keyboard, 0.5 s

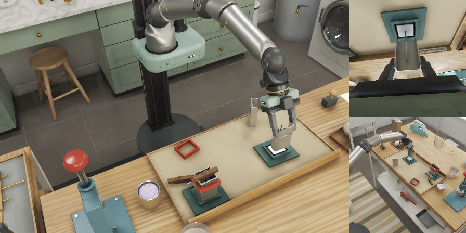R 300 763 735, 18 88 -44, 93 0 38, 56. Base. Camera 898, -4 68 73, 100 6 0

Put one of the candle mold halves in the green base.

> a2 f19 w1 i1 x10
